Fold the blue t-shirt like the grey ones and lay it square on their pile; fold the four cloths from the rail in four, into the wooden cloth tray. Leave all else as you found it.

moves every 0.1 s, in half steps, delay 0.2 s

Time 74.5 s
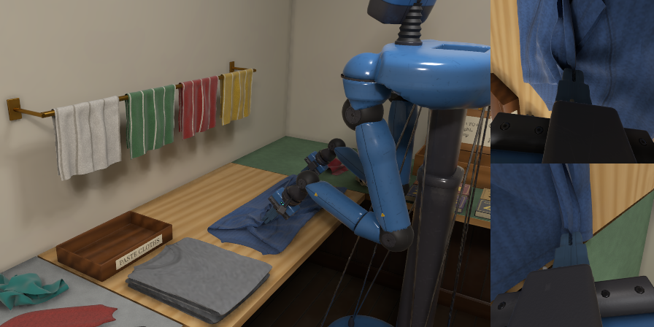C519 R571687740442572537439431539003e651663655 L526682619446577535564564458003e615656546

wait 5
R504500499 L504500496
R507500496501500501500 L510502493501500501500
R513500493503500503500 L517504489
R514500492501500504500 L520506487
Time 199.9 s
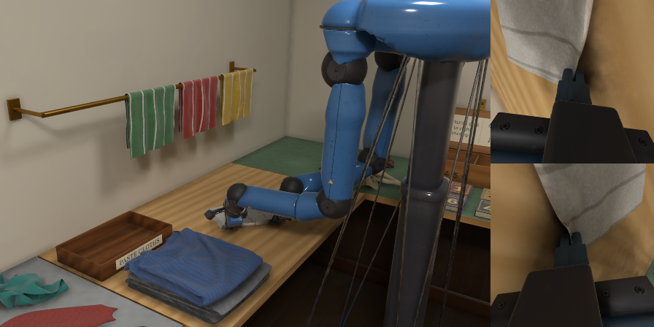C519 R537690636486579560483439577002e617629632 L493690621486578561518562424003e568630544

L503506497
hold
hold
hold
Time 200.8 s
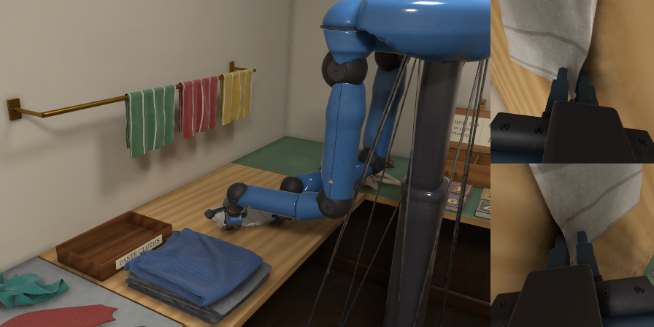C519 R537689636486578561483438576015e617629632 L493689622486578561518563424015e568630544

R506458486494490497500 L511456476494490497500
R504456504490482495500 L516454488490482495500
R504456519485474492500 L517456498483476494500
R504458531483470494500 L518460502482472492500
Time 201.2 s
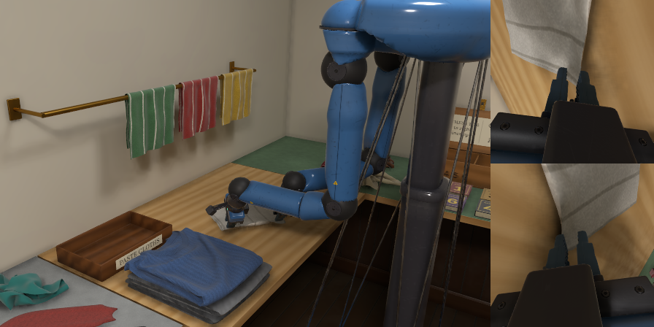C519 R538683631485580558479440577016e619629632 L495683616485580558521560423016e572629541

R506464538483470494500 L520464504482472492500
R506472538485472492500 L521472505485472492500
R504480537486472494500 L522480504488470492500
R504486540490470493500 L527488505489468491500
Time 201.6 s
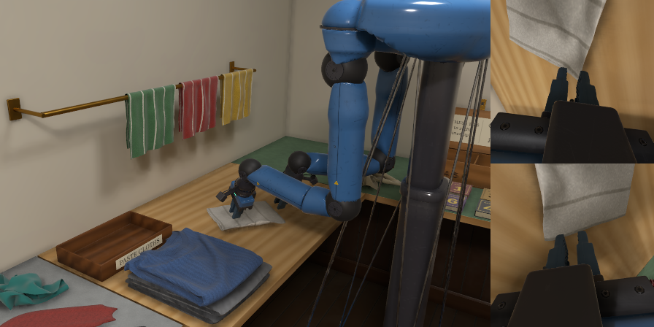C519 R539674638478588543459452578016e628630636 L499674616479587544540548422016e573629540

R504490545493468493500 L531490507492468491500
R504494551493468493500 L535492511492468491500
R505496553495468491500 L539494513492468491500
R502496552495468491500 L542494516493468493500
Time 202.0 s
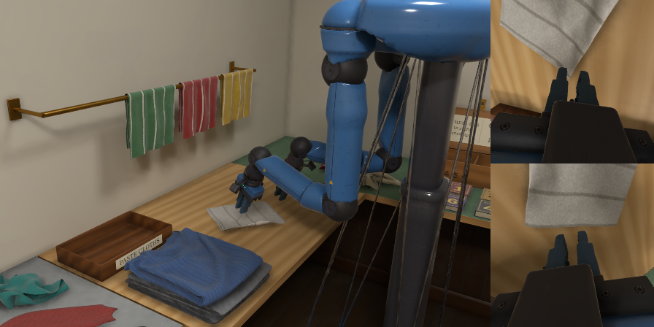C519 R540671647475592530440461570016e633629636 L505671617475592531560539431016e571629540

R499496552495468491500 L543496514495468491500
R499496550493466493500 L543496517493468490500
R495496545493466493500 L542498519493468490500
R493498539495468491500 L540498520493468490500
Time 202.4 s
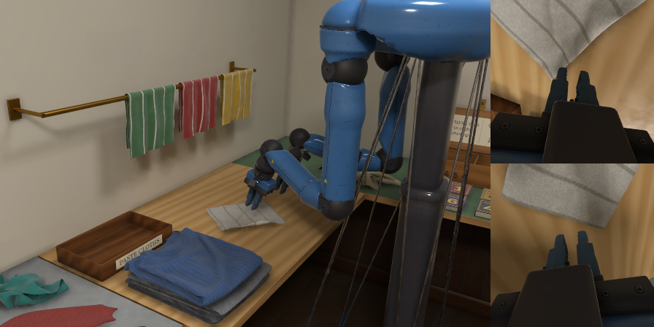C519 R540670659475595518422469554016e632629634 L514669620475595519578532446016e569629541

R493500534496468493500 L540500520495468491500
R489504529499468493500 L539504521496468493500
R488506525499468493500 L537506523499468493500
R488510525500466494500 L536510524499466493500
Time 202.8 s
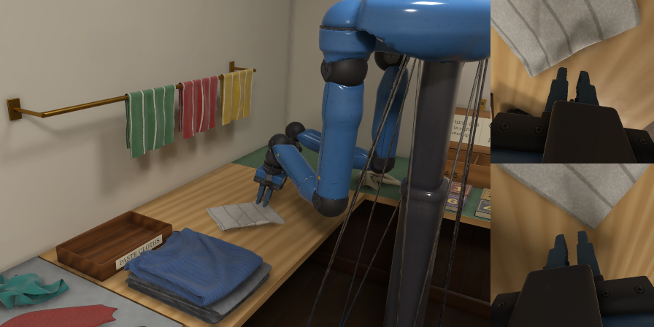C519 R539670667477597507409476534016e626630635 L523669624478597508591524466016e566630547

R488512525500466494500 L536512524499466493500
R485516522500466494500 L536516527500466494500
R485518519500466494500 L537518528500466494500
R485520519500468494500 L537520528499468493500
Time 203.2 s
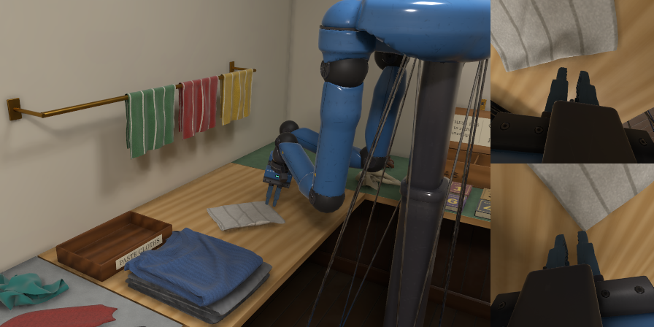C519 R536672673481598502402481509016e619629638 L531671630481598502598519490016e564629553

R485522516500468494500 L534522528500468494500
R485520511500474497500 L526520525502474496500
R490514507500482497500 L518514516502482496500
R494506503 L511506509500490497500
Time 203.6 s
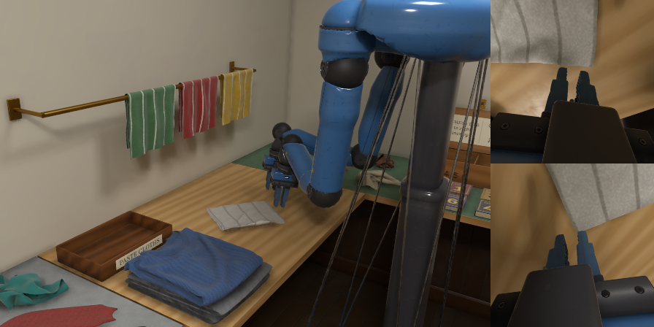C519 R533676677486599497402485484016e612628642 L539676636485599497598515515016e564628560

R499500499500498500500
hold
hold
hold
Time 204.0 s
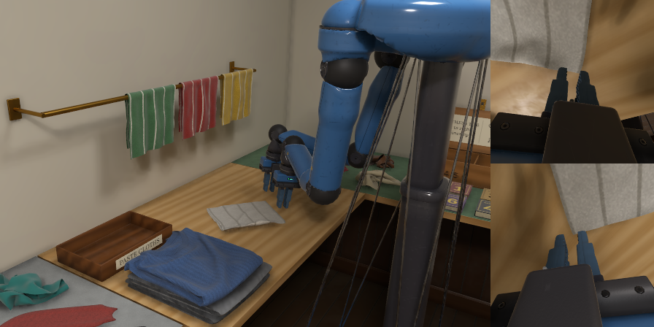C519 R531678678487599496404486476016e610628644 L542678639487599496596514524016e564628563

hold
R496506498501496499522 L499506499501498499522
R492512497501494499500 L496512498500494497500
R486516494502492496500 L496518498502492496500
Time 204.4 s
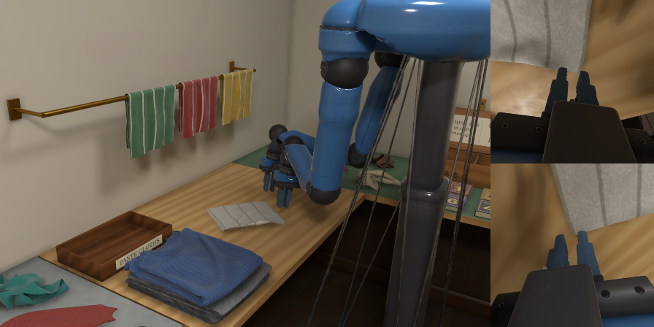C519 R532678678487599496404486476016e610628643 L542678638487599496596513524016e564628563

R483520494502490496500 L497524500504490496500
R487524495503490497500 L497528500502490496500
R494528497504490496500 L497528500502490496500
R497528500 L500526500
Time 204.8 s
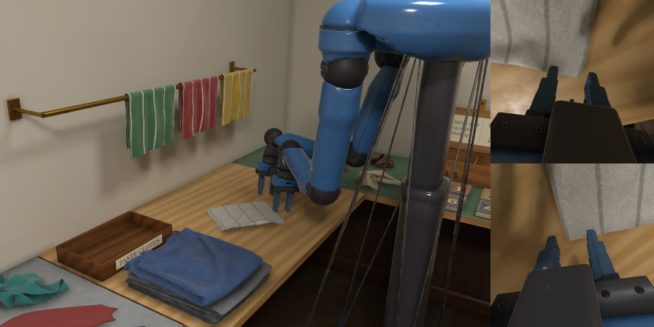C519 R529683677490599496406489469038e607627644 L541683638490599497595510531038e563628562

R500526500 L501526499
R500522500 L501522499
R500516500 L500516500
R500508500 L500510500
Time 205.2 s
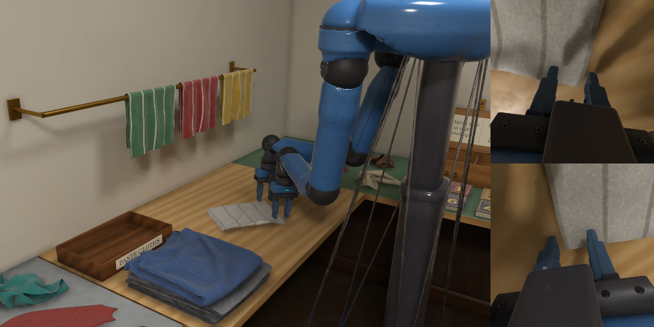C519 R528689677492600497406491466038e605627645 L541689638492600497594509534038e563628562

hold
hold
hold
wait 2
L501498501
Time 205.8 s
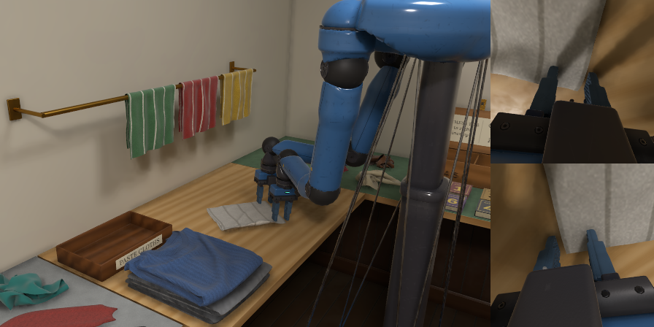C519 R528691677492600497406491466038e605627645 L541691638492600497594509534038e563628562

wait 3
R500500500
R500504500 L500502500
R500506500 L500506500
R500506500 L499506499
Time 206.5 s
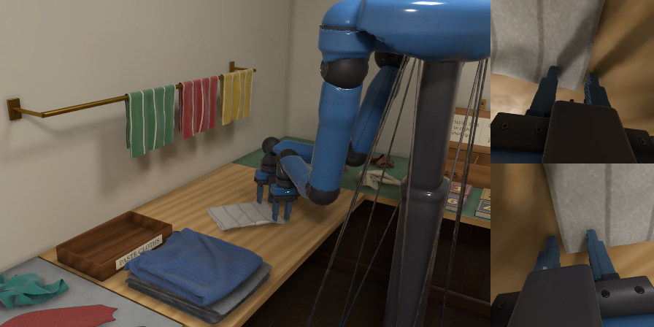C519 R528691677492600497406491466038e605627645 L541690638492600497594509534038e563628562

R500506500 L499506499
R500506500
L500502500
R500508500 L500504500
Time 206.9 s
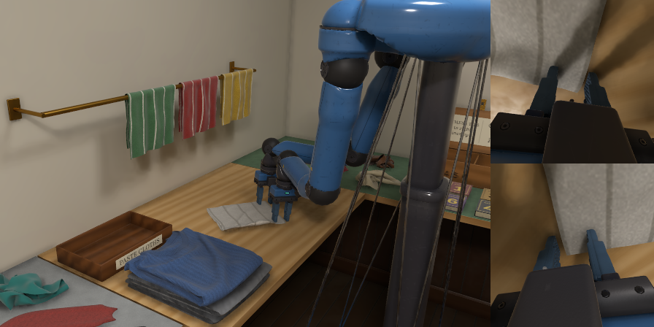C519 R528692677492600497406491466039e605627645 L541692638492600497594509534038e563628562

hold
hold
R500506500499500501461 L500504500500500500463
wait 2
R496506498
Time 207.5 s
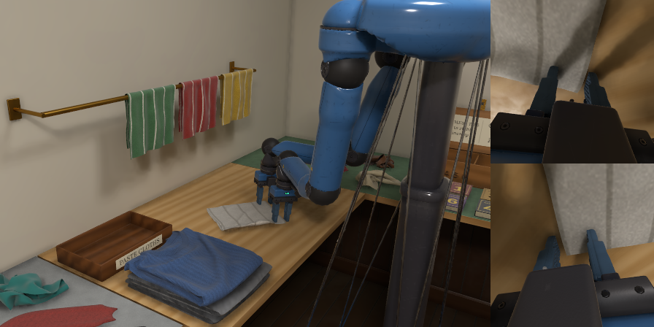C519 R528692677492600497406492466039e605627645 L541692638492600497594508534038e563628562

hold
hold
R503512500
R503510500
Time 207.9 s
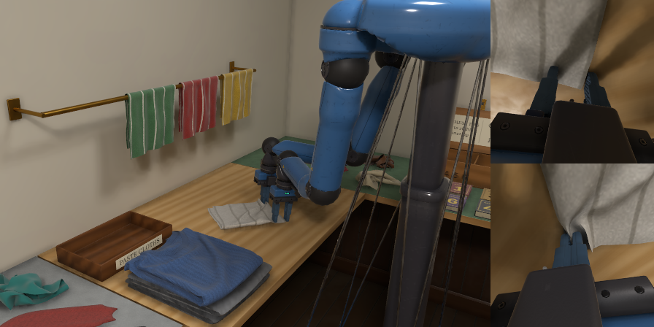C519 R528691677491600497407491466003e605627645 L541692638492600498594508534038e563628562

R503508500 L497504500
hold
L499510501
L499508501
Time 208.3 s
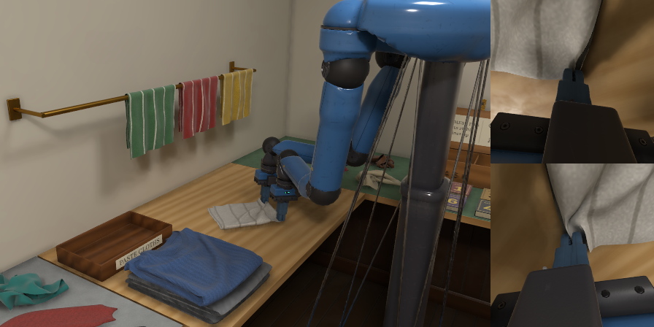C519 R528691677490600497407490466003e605627645 L541691638492600498594509534002e563628562

L500506500
hold
R503508500 L499506501
hold
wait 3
